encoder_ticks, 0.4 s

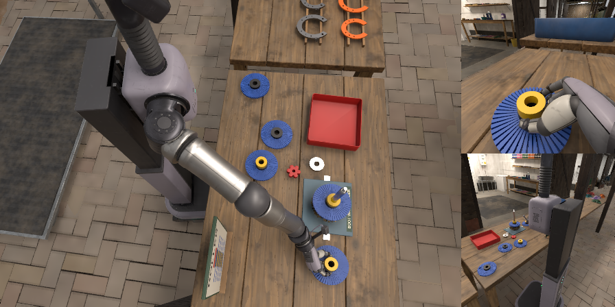R joints 79 40 21 63 26 45 37, 534 -489 24, 73 -13 -67, -18 -98 0, 25, tips 13 13 104, 12 64 105, 6 37 53, -9 36 47. Torso joints 846. Base. Camera 282 -510 1141, -6 38 -92, 100 -3 -8
2950,2507,2287,2761,2346,2554,2470,25,13,13,104,12,64,105,6,37,53,-9,36,47,846,0,0,2048

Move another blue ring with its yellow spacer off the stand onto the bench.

2959,2511,2285,2772,2345,2557,2468,29,13,10,104,13,68,105,6,37,53,-9,36,47,846,0,0,2048
